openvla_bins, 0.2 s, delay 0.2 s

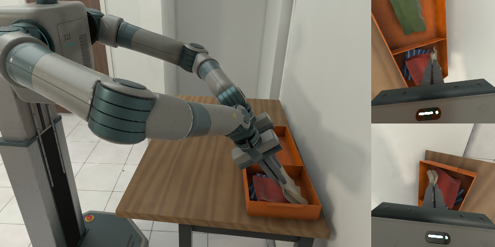R 280 168 852, 61 68 41, -79 49 36, 4. L 288 133 919, 58 80 17, 79 -50 -35, 4. Base. Camera 625, -1 -89 -45

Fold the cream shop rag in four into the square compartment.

119 134 132 129 127 133 2 119 134 133 127 127 133 3 128 128 128
